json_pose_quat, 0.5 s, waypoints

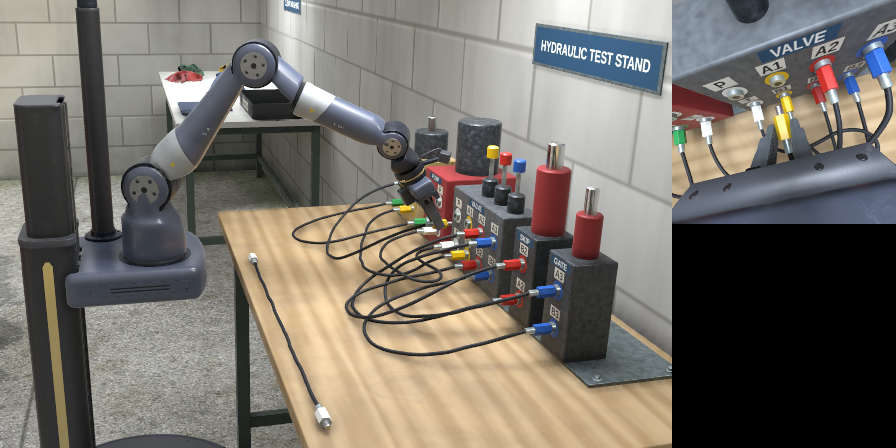R 691 -154 141, 50 0 -87, 0 -100 0, 20. Base. Camera 45 -1804 694, 23 92 -30, 97 -23 2
{"arm": {"position": [0.691, -0.154, 0.141], "rotation": [0.000, 0.966, 0.000, 0.259], "gripper": 0.020}, "base": [0.000, 0.000, 0.000]}

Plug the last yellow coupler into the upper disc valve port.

{"arm": {"position": [0.714, -0.164, 0.141], "rotation": [-0.001, 0.966, 0.004, 0.258], "gripper": 0.000}}
